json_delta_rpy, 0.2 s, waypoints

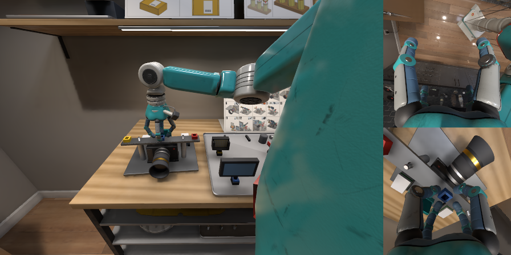R 463 -349 132, 3 -2 -100, 77 64 1, 38, tips 0 -25 123, 25 0 123, 0 26 123, -22 0 122. L 324 425 627, 0 0 -100, 0 -100 0, 126, tips 0 73 123, 73 0 123, 0 -73 123, -73 0 123. Base. Head -55 28. Camera 128 -74 386, 51 -72 -47, -82 -57 0

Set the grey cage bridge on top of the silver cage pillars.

{"right": {"position": {"x": -1.0, "y": -2.4, "z": 30.2}, "rotation": {"roll": 0.0, "pitch": 0.9, "yaw": 0.0}, "grip": 0.32, "thumb": {"thumb_x": 0.0, "thumb_y": -0.8, "thumb_z": 0.4}, "index": {"index_x": 1.5, "index_y": 0.0, "index_z": 0.5}, "middle": {"middle_x": 0.0, "middle_y": 1.2, "middle_z": 0.8}, "ring": {"ring_x": -7.1, "ring_y": 0.0, "ring_z": 2.0}}, "left": {"position": {"x": 0.4, "y": -0.3, "z": 0.1}, "rotation": {"roll": 0.1, "pitch": 0.0, "yaw": 0.0}}, "base": {"forward": 0.0, "left": -0.1, "turn_left": 0.0}, "head": {"pan": 0.6, "tilt": -0.1}}
